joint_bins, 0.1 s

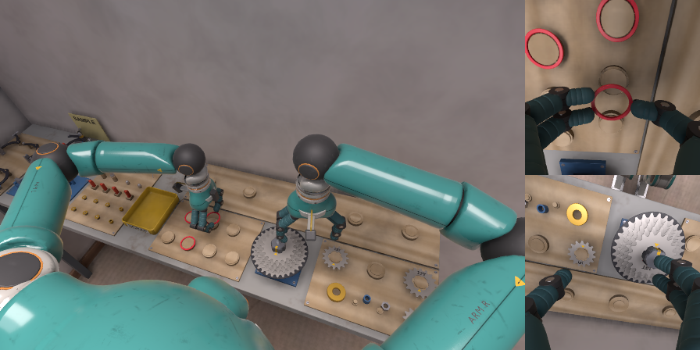R joints 86 57 -57 124 98 -97 -21, 349 -118 166, 0 4 -100, -28 96 4, 90, tips 0 -54 146, 12 53 147, -12 53 147. L joints 74 60 -68 117 -98 86 73, 389 168 40, -1 -1 -100, 100 0 -1, 35, tips 0 27 130, 12 -25 131, -12 -25 131. Torso joints 481. Base. Camera 13 -206 749, 59 31 -74, 36 -93 -10

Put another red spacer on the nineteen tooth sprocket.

119 141 130 130 125 132 121 182 128 128 128 128 128 128 128 128 128 136 120 131 129 133 134 138 41 128 128 128 128 128 128 128 128 128 128 128 128 128
